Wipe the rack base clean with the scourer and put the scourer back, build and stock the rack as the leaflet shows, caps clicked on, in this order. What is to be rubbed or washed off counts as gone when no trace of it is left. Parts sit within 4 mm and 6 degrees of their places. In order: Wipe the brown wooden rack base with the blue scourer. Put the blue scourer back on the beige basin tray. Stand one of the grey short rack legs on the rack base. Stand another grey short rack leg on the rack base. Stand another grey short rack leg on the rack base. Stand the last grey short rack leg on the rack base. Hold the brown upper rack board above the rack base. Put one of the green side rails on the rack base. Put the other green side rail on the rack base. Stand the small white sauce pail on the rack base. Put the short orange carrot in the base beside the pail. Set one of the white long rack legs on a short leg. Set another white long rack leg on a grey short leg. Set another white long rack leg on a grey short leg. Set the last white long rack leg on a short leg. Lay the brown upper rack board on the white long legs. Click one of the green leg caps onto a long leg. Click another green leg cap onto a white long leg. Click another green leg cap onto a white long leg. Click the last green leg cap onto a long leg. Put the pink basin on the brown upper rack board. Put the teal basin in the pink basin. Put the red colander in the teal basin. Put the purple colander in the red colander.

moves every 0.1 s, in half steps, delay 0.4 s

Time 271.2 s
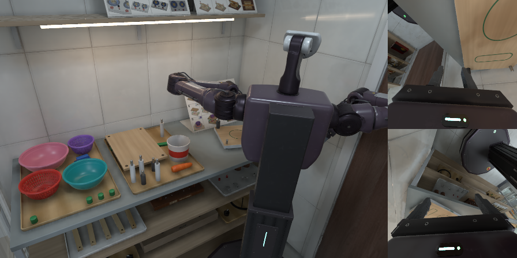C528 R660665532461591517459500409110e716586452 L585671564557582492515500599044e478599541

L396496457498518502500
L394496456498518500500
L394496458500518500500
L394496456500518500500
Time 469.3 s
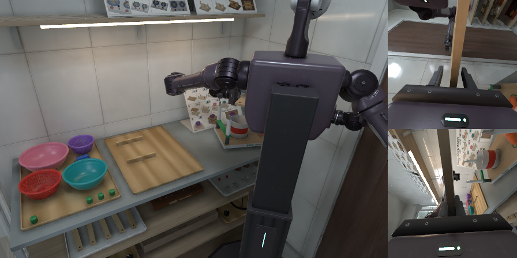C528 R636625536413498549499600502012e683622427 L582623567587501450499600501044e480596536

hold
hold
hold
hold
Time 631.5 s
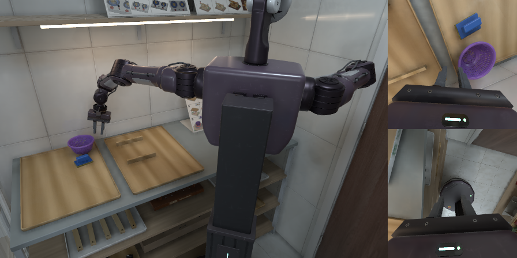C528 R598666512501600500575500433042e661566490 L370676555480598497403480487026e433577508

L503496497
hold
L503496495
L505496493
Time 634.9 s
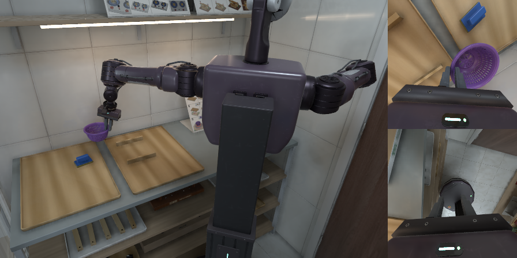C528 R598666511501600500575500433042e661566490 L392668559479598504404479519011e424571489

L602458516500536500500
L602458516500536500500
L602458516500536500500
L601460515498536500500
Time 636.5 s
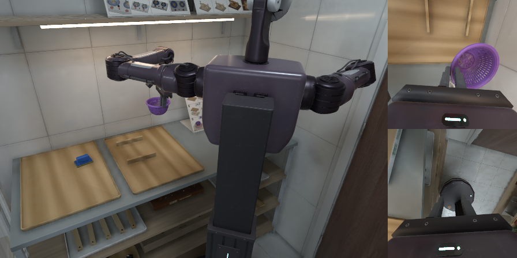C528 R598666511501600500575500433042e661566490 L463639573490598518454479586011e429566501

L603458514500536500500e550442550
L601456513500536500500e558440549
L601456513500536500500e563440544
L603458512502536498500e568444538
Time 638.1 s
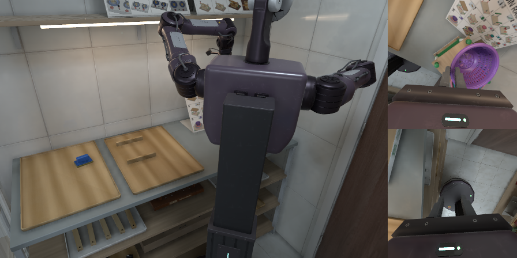C528 R599666511501600500575500433042e661566490 L548606587510598518551479584011e481531532

L548534506502518500500
L544542505502516498500
L550560505500518498500
L550572505500520500500
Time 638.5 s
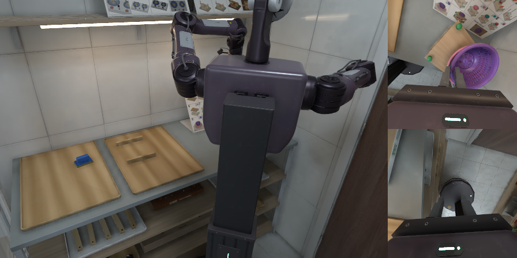C528 R598666511501600500575500433042e661566490 L562609589513598515565480574011e494533535

L533566503502512500500
L514550499502504500500
L502526498
hold
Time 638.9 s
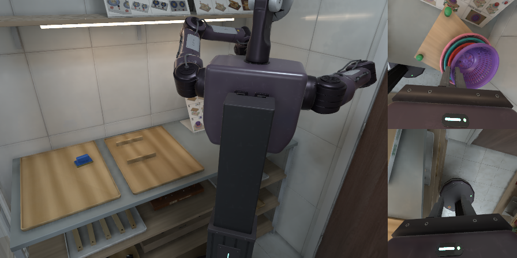C528 R598666511501600500575500433042e661566490 L573621591515598513574480564011e504540538

hold
hold
hold
hold
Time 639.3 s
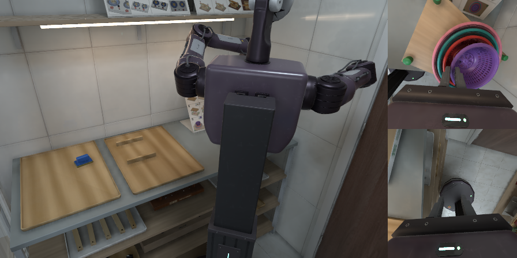C528 R599666511501600500575500433042e661566490 L577630592516598513577480561011e506544539

L496500499
L492500500
hold
hold
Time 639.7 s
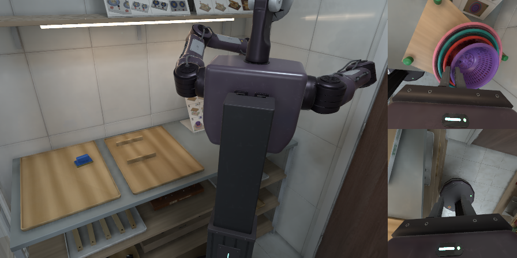C528 R599666511501600500575500433042e661566490 L577630592516598513576479561011e506544539

hold
L500502498497502505500
L502506498492502508500
L503506497492500508500
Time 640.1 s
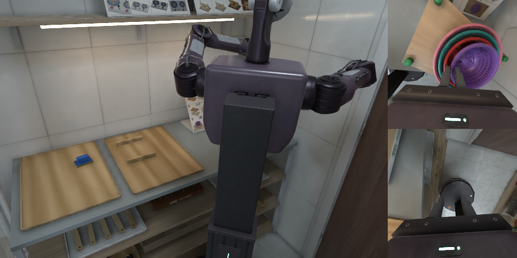C528 R598666511501600500575500433042e661566490 L576630592516598513576479561011e505544539

L502504498495498507500
L498506498
L497508497
hold
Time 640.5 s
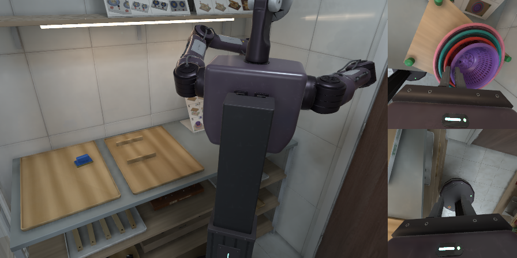C528 R598666511501600500575500433042e661566490 L577631592512599509578485561011e511545539

hold
hold
hold
L495500497
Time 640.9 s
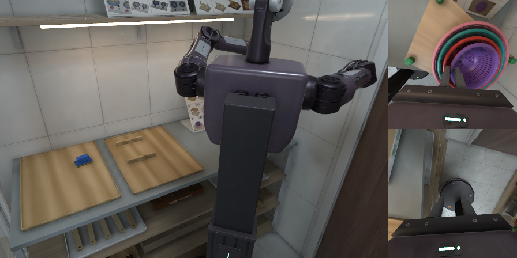C528 R599666511501600500575500433042e661566490 L577633592510599508578487562011e513546539

L495500497500500500511
hold
hold
hold
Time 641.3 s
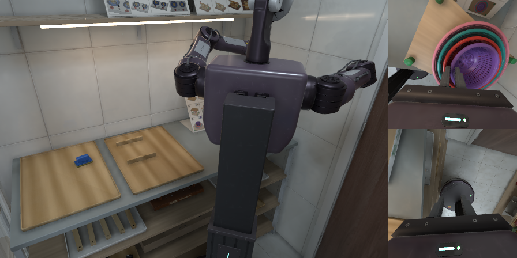C528 R599666511501600500575500433042e661566490 L577633592510599508578487562011e513546539

hold
L497498497
hold
hold
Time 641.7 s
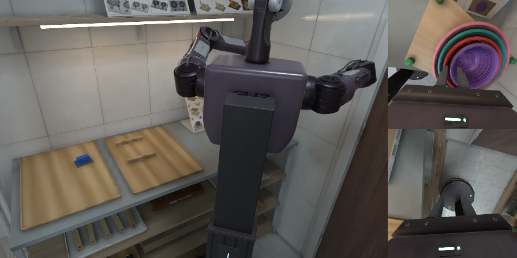C528 R599666511501600500575500433042e661566490 L577633592510599508578487562022e513546539

hold
hold
hold
L495498497
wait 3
L497478495
L494456493500500500522
L486442485
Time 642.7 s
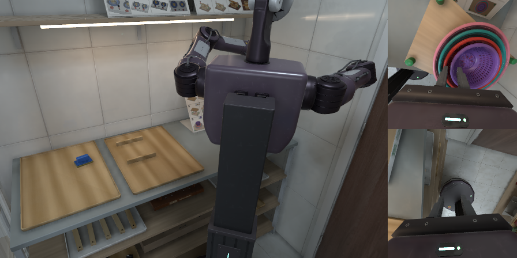C528 R599666511501600500575500433042e661566490 L576633592510599508578487562022e513546539

L478438476
L473442471
L476454473
L484474483
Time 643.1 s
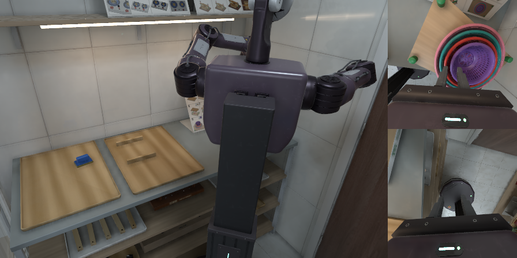C528 R599666511501600500575500433042e661566490 L576625591510599508578487562022e511542538

hold
hold
hold
hold
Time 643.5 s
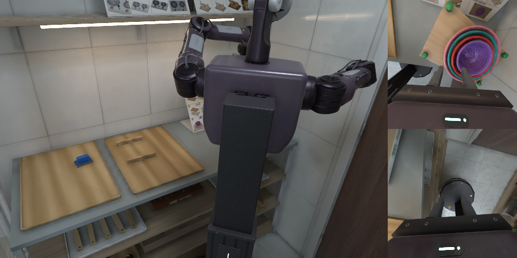C528 R598666511501600500575500433042e661566490 L571615586510599508577487562044e504536536

hold
L468510486500494500500
L440524478500486500500
L418534473500480498500e421510505
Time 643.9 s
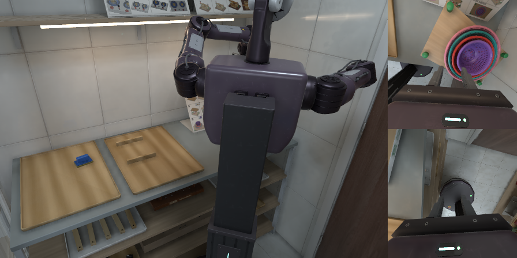C528 R599666512501600500575500433042e661566490 L572616586509599508578488562044e504536536

L407538469500476500500
L405538468500474500500
L406540465500476500500
L406540465500476500500
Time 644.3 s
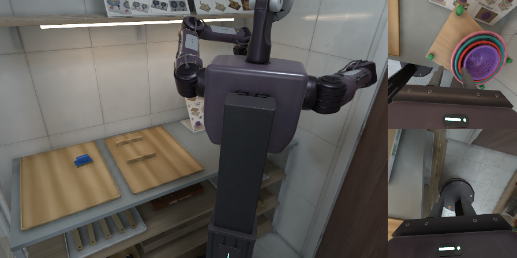C528 R599666511501600500575500433042e661566490 L561620582509599509571487569044e492537537

L407540467498474500500
L407540467498474500500e427522475
L406540465500476500500
L406538465500476500500
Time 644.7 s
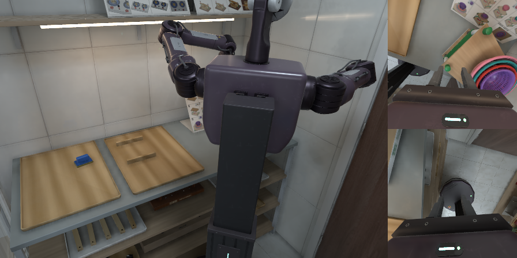C528 R598666511501600500575500433042e661566490 L540629575507599511557487581044e471542534

L406540465500476500500
L408540465500476502500
L411538466498476502500
L427532473498480500500
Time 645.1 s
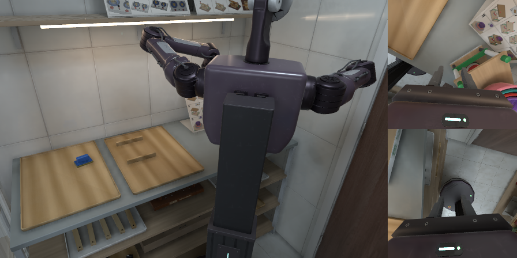C528 R598666511501600500575500433042e661566490 L519638568505599512540487591044e453548526

L446522479500484500500
L473510488e486508485
L493502495e500492498
Le505492505
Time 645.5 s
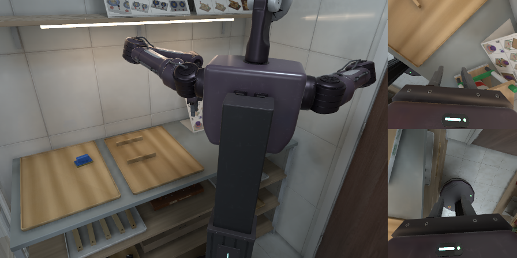C528 R598666511501600500575500433042e661566490 L500647561503599512524488596044e439557515

hold
L501498496
hold
hold
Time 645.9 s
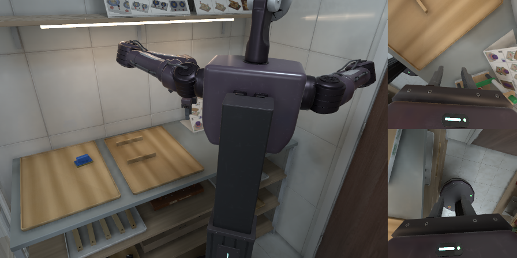C528 R598666511501600500575500433042e661566490 L497649560503599512520488597044e437557512

hold
hold
hold
hold
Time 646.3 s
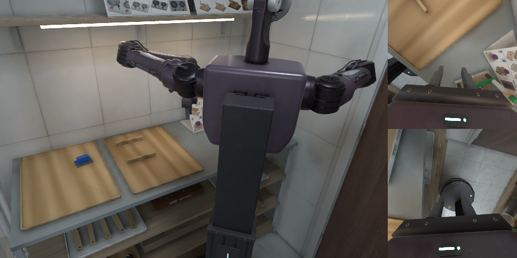C528 R598666511501600500575500433042e661566490 L497648560503599512520488597044e436557512

hold
hold
hold
hold
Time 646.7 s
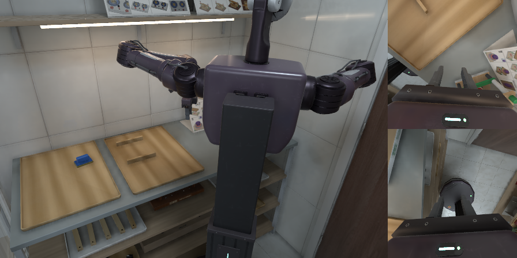C528 R598666512501600500575500433042e661566490 L497648560503599512520488597044e437557512

hold
hold
hold
hold
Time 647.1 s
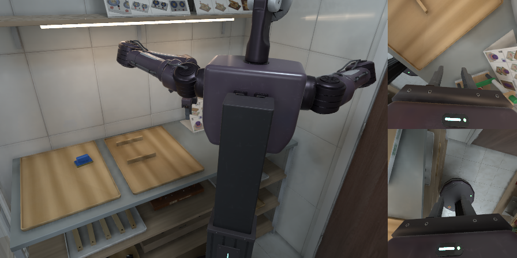C528 R598666511501600500575500433042e661566490 L497648560503599512520488597044e437557512

done
